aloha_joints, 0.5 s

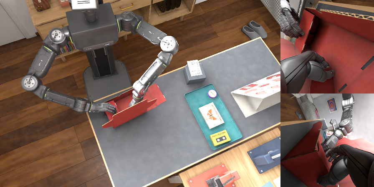R joints 74 48 -90 104 107 -21 -66, 530 -42 65, 47 34 -81, -9 93 34, 53, tips 11 6 105, 18 76 105, 3 68 105, -10 68 102, -23 69 92. L joints 100 40 -120 103 73 -39 -13, 542 131 16, 33 32 -89, -23 94 26, 0, tips 21 -35 104, 17 -45 101, 4 -37 90, -11 -90 102, -24 -87 86. Torso joints 695. Base. Camera 961 -18 1440, -34 13 -93, 30 96 3
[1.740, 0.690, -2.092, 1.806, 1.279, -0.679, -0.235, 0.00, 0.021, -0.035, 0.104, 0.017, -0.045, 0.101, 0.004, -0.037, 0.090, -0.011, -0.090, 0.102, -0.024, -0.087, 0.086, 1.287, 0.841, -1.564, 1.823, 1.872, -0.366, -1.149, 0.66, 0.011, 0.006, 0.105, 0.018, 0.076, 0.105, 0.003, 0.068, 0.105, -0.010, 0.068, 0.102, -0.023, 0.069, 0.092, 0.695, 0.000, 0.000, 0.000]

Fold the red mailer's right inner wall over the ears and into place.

[1.725, 0.690, -2.096, 1.795, 1.269, -0.662, -0.235, 0.00, 0.020, -0.064, 0.087, 0.017, -0.037, 0.097, 0.002, -0.030, 0.084, -0.010, -0.092, 0.101, -0.024, -0.087, 0.086, 1.508, 0.720, -1.788, 1.799, 1.528, -0.487, -0.758, 0.00, 0.017, 0.053, 0.089, 0.017, 0.049, 0.102, 0.003, 0.053, 0.102, -0.010, 0.063, 0.102, -0.023, 0.065, 0.092, 0.694, 0.000, 0.000, -0.001]
